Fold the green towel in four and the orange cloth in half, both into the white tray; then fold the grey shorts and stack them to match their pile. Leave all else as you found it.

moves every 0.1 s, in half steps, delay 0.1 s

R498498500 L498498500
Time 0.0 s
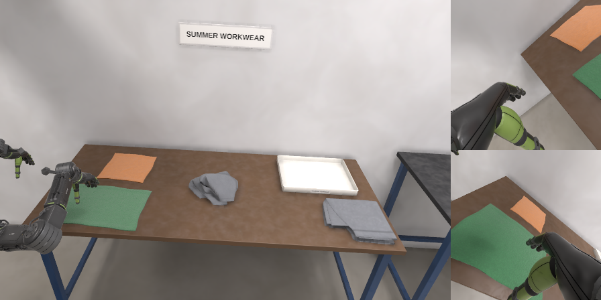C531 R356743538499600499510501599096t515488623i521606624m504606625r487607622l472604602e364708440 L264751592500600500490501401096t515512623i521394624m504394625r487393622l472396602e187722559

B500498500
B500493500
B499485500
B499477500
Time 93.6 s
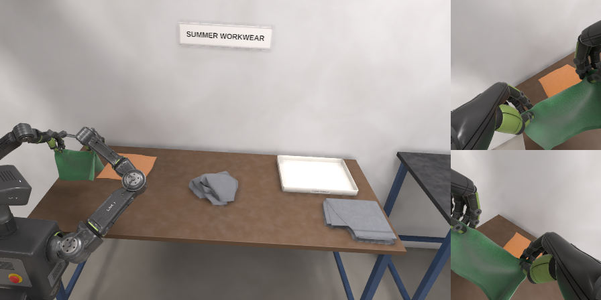C531 R354719585483597518499481598000t518546622i521561626m504557624r488553622l473555610e422707513 L315718588519597518494519402001t520457622i525440626m504441625r487447621l473445609e243719540

hold
hold
hold
hold
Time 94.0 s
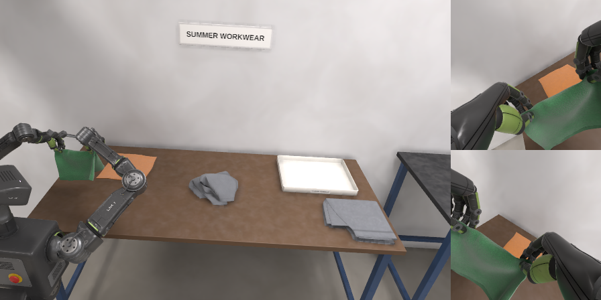C531 R354719585483597518499481598000t518546622i521561626m504557624r488553622l473555610e422707513 L315718588519597518494519402001t520457622i525440626m504441625r487447621l473445609e243719540

hold
hold
hold
hold
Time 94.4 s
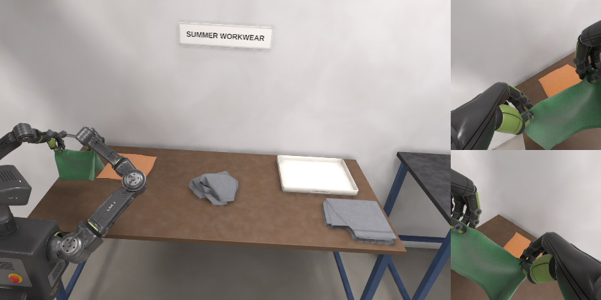C531 R354719585483597518499481598000t518546622i521561626m504557624r488553622l473555610e422707513 L315718588519597518494519402001t520457622i525440626m504441625r487447621l473445609e243719540

hold
hold
hold
hold
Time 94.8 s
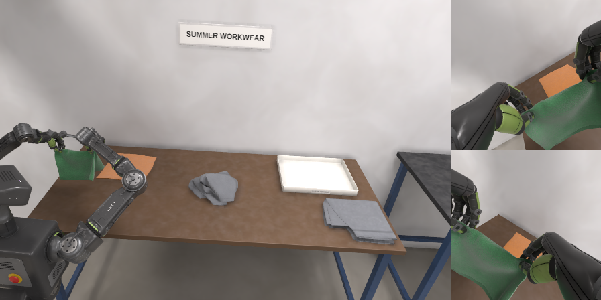C531 R354719585483597518499481598000t518546622i521561626m504557624r488553622l473555610e422707513 L315718588519597518494519402001t520457622i525440626m504441625r487447621l473445609e243719540

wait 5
R492498506502500499500 L492498506502500500500e493496496
R486500517 L486498515504498501500
R482500525504498499500 L482500523504498499500
R482500527 L482502525504498499500
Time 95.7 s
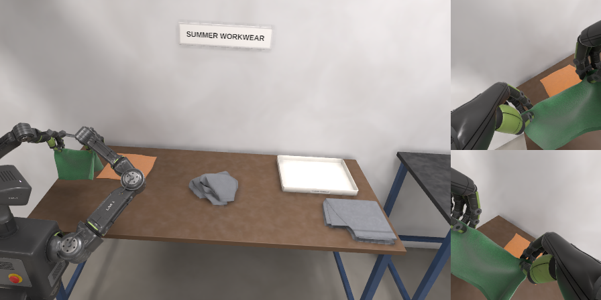C531 R352719588484597520498480598000t518546622i521561626m504557624r488553622l473555610e420707515 L313719591519596520495521402001t520457622i525440626m504441625r487447621l473445609e241719540

R481502528506498501500 L480502526504498499500
R481504530506498501500 L480502526504498499500
R478506532506498499500 L479504528506498499500
R478506532506498499500 L479506530506498499500
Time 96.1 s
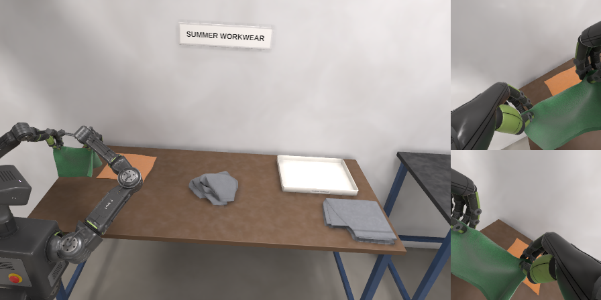C531 R348720595484596523497476597000t518546622i521561626m504557624r488553622l473555610e415708519 L309720598519595523497524403001t520456622i525440626m504441625r487447621l473445609e239721540

R478508534506498499500 L476508531506498499500
R477510538506498499500 L476510533506498499500
R477512538508498500500 L478512534508498500500
R476512540508498500500 L477512536508496500500
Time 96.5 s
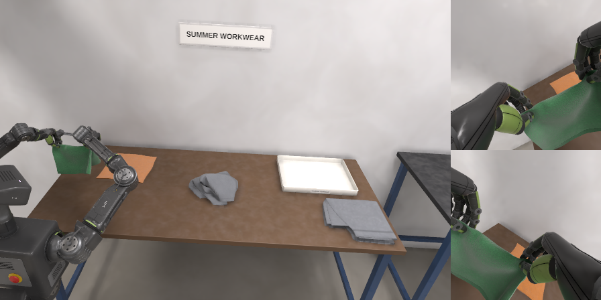C531 R342723604483595527495472596000t518546622i521561626m504557624r488553622l473555610e410710523 L304722605518594528498529404001t520456622i525439626m504441625r487447621l473445609e236725539

R478514540508498500500e474508516 L477514536506496499500
R478516540508496500500e474508516 L479516538508496500500
R478518542508496500500 L479518538508496500500
R480520543508498500500 L479518538508496500500i494525489m500512495l500501500
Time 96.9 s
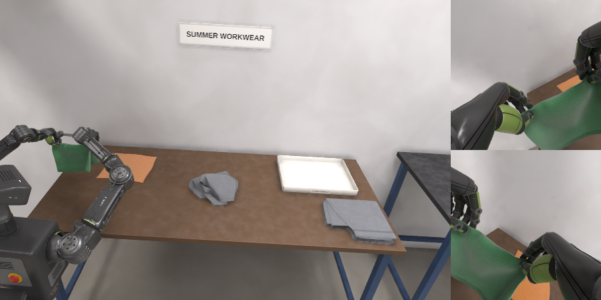C531 R338726613483593532492467594000t518546622i521561626m504557624r488553622l473555610e404712527 L299726614517593533501534406001t520456622i525439626m504441625r487447621l473445609e234728539

R480520543508498500500 L479520538509498498500
R482520543508496500500 L481522539509498498500
R482522543510496500500 L483522539508496500500t501466480
R484524543510496500500 L485522540508496500500e500512502
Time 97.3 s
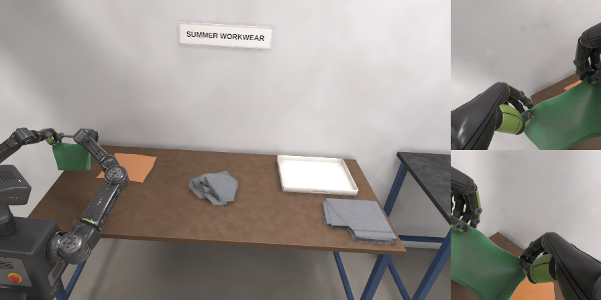C531 R333731623482591537490461592000t518546622i521561626m504557624r488553622l473555610e398716531 L294731623517591539503539408001t521456622i526439626m503441625r487447621l473446609e233733539

R483526545508496500500 L486524542508496500500i493526489
R485528548508498500500 L484526543510496500500r500501500
R486532550510498500500 L485532546510496500500i494527488
R488536553510498500500 L487536548511496498500
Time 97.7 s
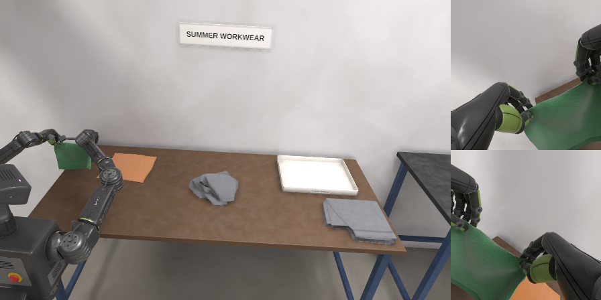C531 R329738634482589542488456589000t518547622i521561626m504557624r488553622l473555610e390722535 L290738633516588545505545411001t519455622i523438627m503441625r487448621l473446609e234736540

R489540549510498502500 L490540545511498498500t502467480
R490542543510498502500 L491542539508498500500
R494544527508498500500 L494544525506496501500
R498546508506498499500 L498544508506496501500
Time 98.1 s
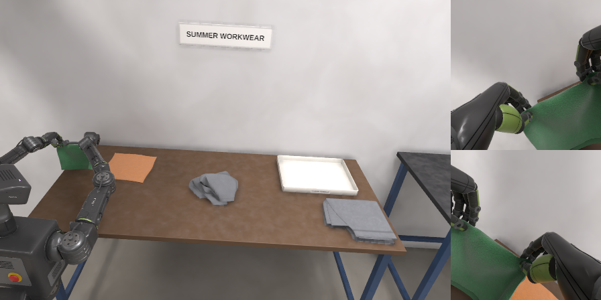C531 R327747644480586546486451586000t518547622i521562626m504557624r488553622l473555610e381729537 L288748642515585550507549413000t518455622i521438627m503441625r487448621l473446609e235742541

R503548486502498500500e525520500 L501548486502498500500
R505548468498500501500 L501548467498500500500e476520488
R504542456494500501500 L502542455494500499500e473514485
R504534449492500500500 L503532451492500498500
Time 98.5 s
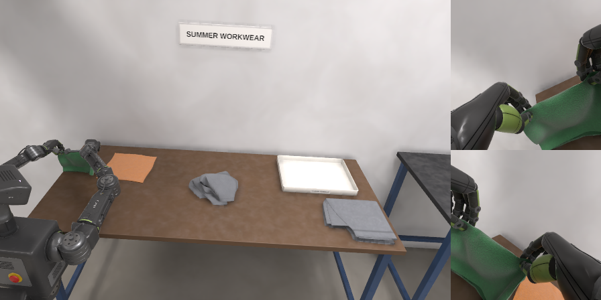C531 R327758639480587545486452586000t518547622i521562626m504557624r488553622l473555610e389732537 L288758637515586549507549413000t518455622i521438627m503441625r487448621l473446609e230747538

R504526446492500500500 L504526448490500500500
R503520443492500500500 L503522443489500502500
R503512443492500500500 L503512441492500500500
R505506444490500498500 L503506443492500500500
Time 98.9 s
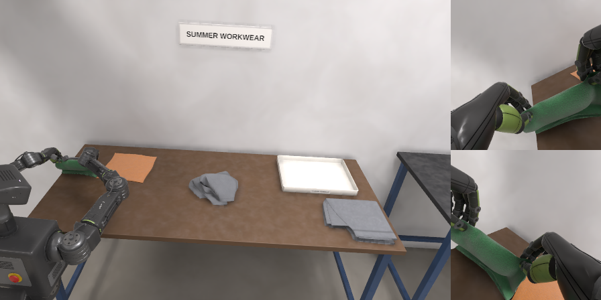C531 R327763627480589540486457589000t518547622i521562626m504557624r488553622l473555610e398733535 L289763625515589544508543410000t518455622i521438627m503441625r487448621l473446609e225750535

R504502446490500498500 L502502445490500500500
R502498447492500500500e525486489 L504500448490500500500
R504498449492500500500 L504500449492500500500
R505500450492500500500 L504500449492500500500m502512495e486490491
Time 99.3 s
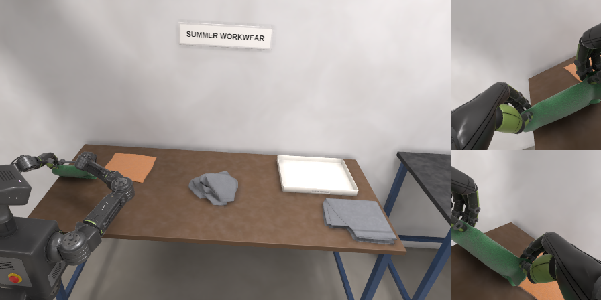C531 R328764616481592535486463592000t518547622i521561626m504557624r488553622l473555610e404731532 L289764614516591538508538408000t518455622i521438627m503441625r487448621l473446609e221750532

R503500451492498500500 L503498451492500500500
R503500453492498500500 L505498454494500501500
R504498456494500501500 L504500456494500501500
R504498458494500499500 L504500456492500500500
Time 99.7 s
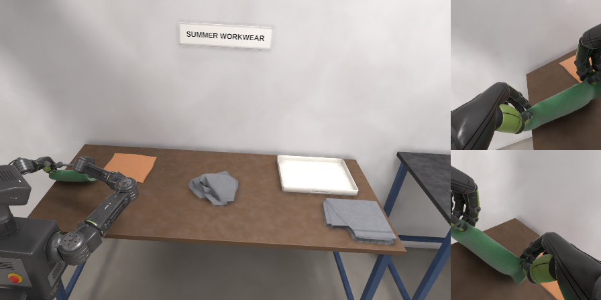C531 R329764606480594530486467593000t518547622i521561626m504557624r488553622l473555610e409730530 L290764604516593534508533406000t518455622i521438627m503442625r487448621l473446609e218748530

R503498460494500499500 L504498458492500500500
R503498462494500501500 L503498462494500501500
R502498464494500501500 L502498464496500501500
R502498466494500499500e510490494 L502498466496500501500
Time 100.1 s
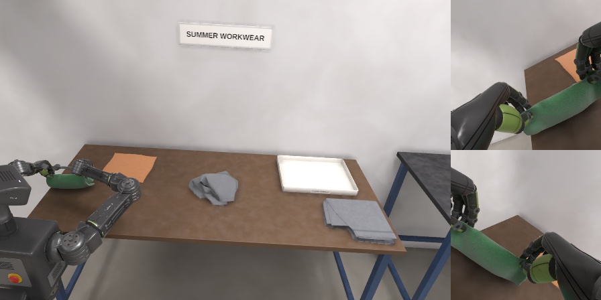C531 R329764598481595526486471595000t518546622i521561626m504557624r488553622l473555610e412730529 L290764596516594530508529405000t518455622i521438627m503442625r487448621l473446609e217748529

R503498468496500499500e508486494 L503498470494500499500
R504498472496500499500e510492494 L502498474
L502498482498500501500
R501498494 L502498492498500501500
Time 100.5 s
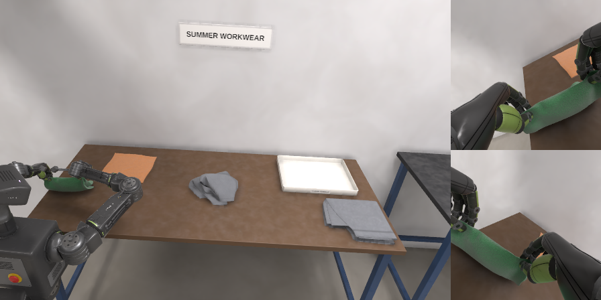C531 R329764593482595523486474595000t518546622i521561626m504557624r488553622l473555610e413728528 L290764591516595528508527404000t518455622i521438627m503442625r487448621l473446609e215747528

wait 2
L500496498
hold
R501496496 L502496499
L504496499
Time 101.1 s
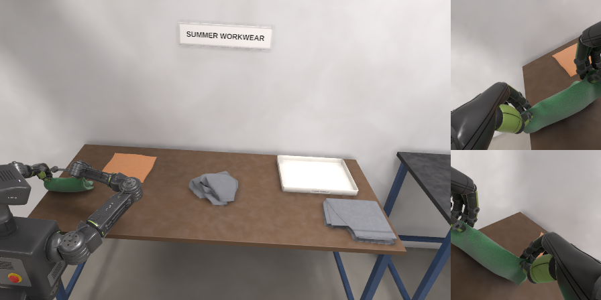C531 R329765592482596523485474596000t518546622i521561626m504557624r488553622l473555610e413728528 L290764591516595527508526404000t518455622i521438627m503442625r487448621l473446609e216747528

hold
hold
hold
R502498490498500501500 L503498488
R503500480 L503500480498500500500
